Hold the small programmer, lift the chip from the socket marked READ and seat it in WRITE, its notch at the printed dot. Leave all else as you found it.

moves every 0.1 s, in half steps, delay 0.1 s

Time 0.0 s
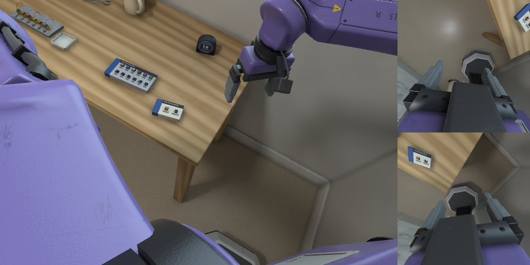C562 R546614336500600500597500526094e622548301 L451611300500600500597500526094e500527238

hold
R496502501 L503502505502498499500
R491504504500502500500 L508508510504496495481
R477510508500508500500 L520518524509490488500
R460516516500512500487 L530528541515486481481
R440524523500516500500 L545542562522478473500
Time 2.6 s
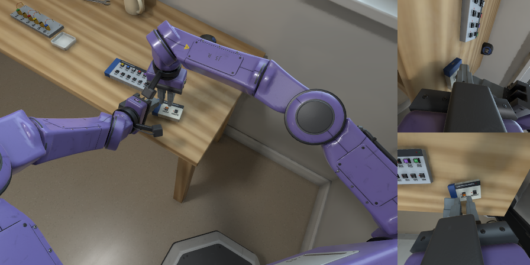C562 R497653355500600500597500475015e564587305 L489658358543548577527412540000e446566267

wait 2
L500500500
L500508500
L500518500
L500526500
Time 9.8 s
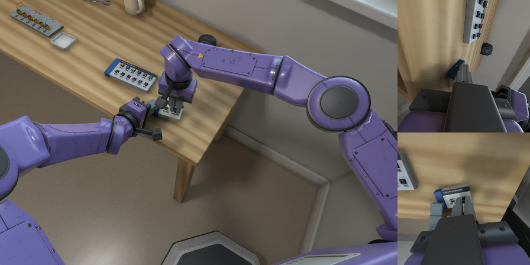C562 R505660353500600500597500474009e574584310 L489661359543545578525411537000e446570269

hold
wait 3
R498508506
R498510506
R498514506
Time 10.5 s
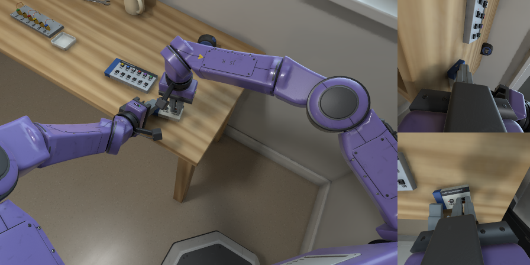C562 R505661353500600500597500474009e573584310 L489661358543545578525411537000e446570269

R499516504
R499518504
R501518504
R501522504
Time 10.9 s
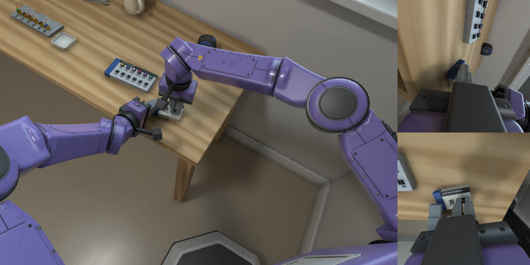C562 R505661353499600501597501474009e573585310 L489661358543545579525411537000e446570269

R501524504
hold
hold
hold
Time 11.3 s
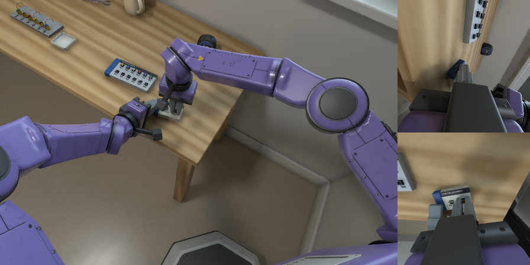C562 R505662353499600501597501474009e573585311 L489661358543545579525411537000e446570269

hold
R499518504
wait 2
R499510504
R499506504498500499510
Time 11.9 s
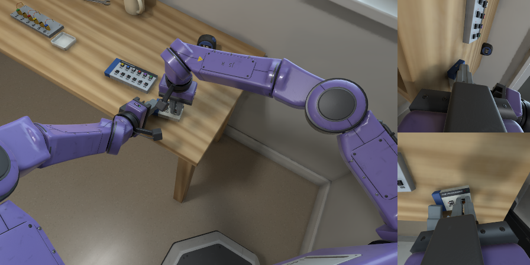C562 R505662353499600500597501474009e573585310 L489661358543545579525411537000e446570269

R499506504498500499505
R499502504
R499496504
R499490504
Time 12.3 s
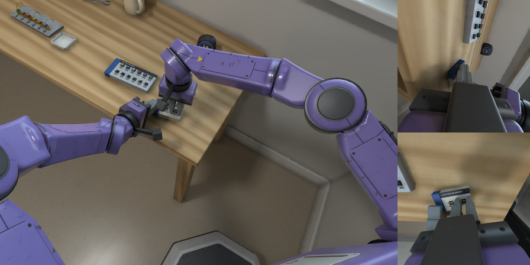C562 R505662353500600500597500474014e573585310 L489661358543545579525411537000e446570269

R499492504
R498494506
hold
hold
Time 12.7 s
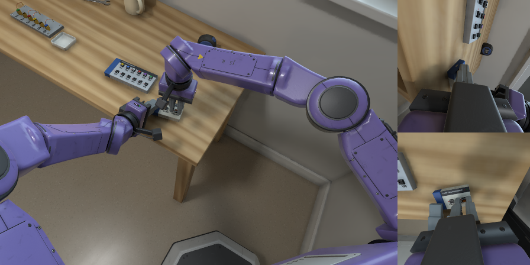C562 R505660353500600500597500474014e573584310 L489661358543545578525411537000e446570269

hold
R501504504500500500486
hold
hold
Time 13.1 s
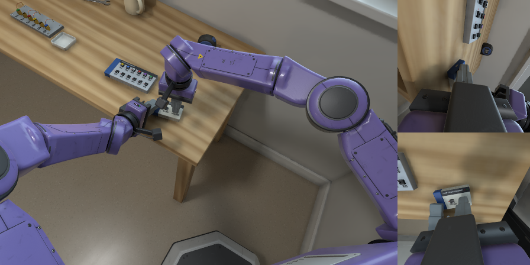C562 R505660353500600500597500474000e574584311 L489661358543545578525411537000e446570269

R499504504
hold
R499508504
R499514504
R499518504
R499518504
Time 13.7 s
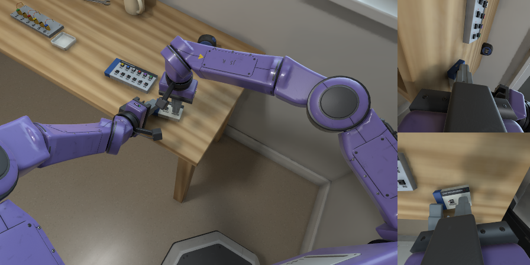C562 R505661353500600500597501474000e574585311 L489661358543545578525411537000e446570269

hold
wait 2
R499508504
R499502504e495492496
R499492504 L501520498
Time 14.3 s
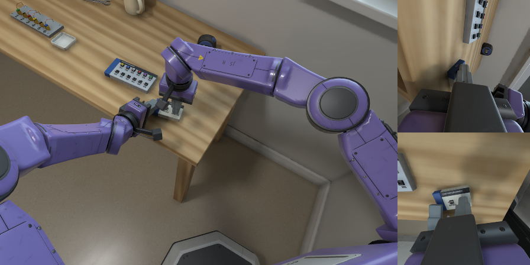C562 R505661353499600501597501474000e573584310 L489661358543545579525411537000e446570269

R499480504 L501506498
R499460504 L501480498
R499442502500500500512 L500452494
R500428500 L495422488
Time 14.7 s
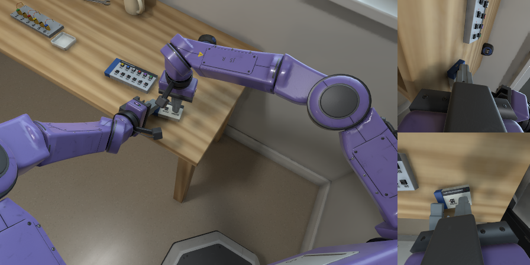C562 R505657354500600500597500474002e574581310 L489660358543547577526412540000e446567267

R501420498500500500512 L490410477499500502517
R501418498 L481416464
R500420500501500498513 L472428451500500500516
R500424500 L466446441
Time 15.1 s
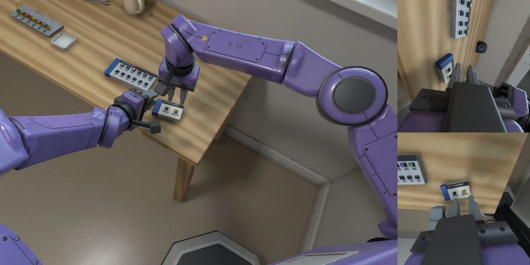C562 R505644354499600500597501474037e575574308 L487646354542548577527412540031e444556258

R500432500500500500513 L465460439500500500517
R501446498 L472476449
R500462500 L481486464
L491494481
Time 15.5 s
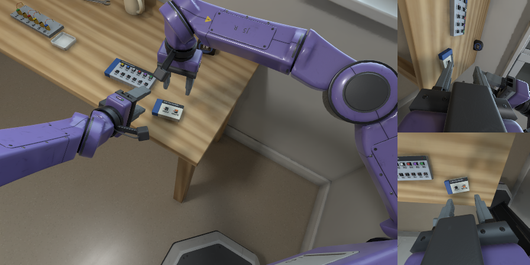C562 R505633353500600500597501474050e575570307 L481639345542548577527412540050e439552247

hold
hold
L501502498
hold
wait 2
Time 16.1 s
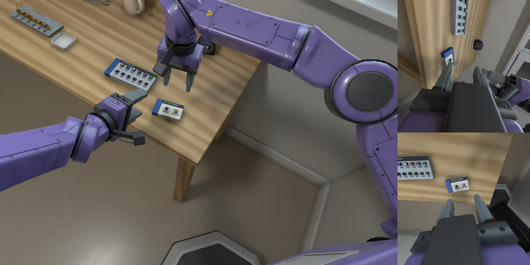C562 R505631354500600500597500474050e574570307 L481639343542548577527412540050e439552246

R501500498
R501498496
hold
hold
hold
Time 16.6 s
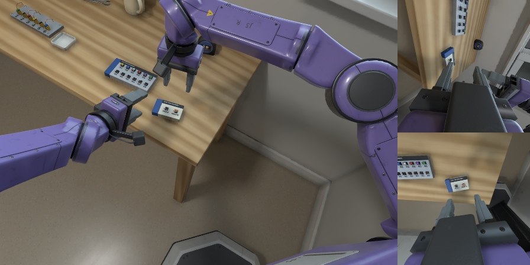C562 R505631353500600500597500474050e575569307 L481639343542548577527412540050e439552246

hold
hold
hold
hold
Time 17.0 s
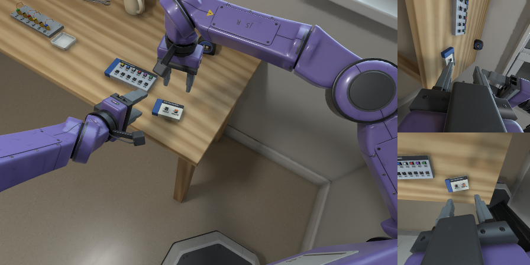C562 R505631353500600500597500474050e575569307 L481639343542548577527412540050e439552246

hold
hold
hold
hold
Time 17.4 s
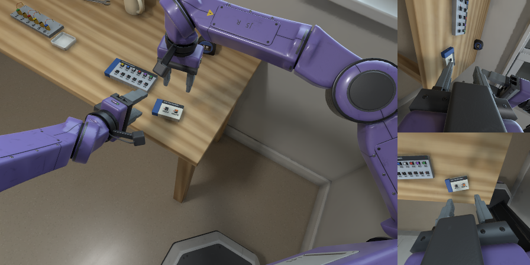C562 R505631353500600500597500474050e575569307 L481639343542548577527412540050e439552246

done
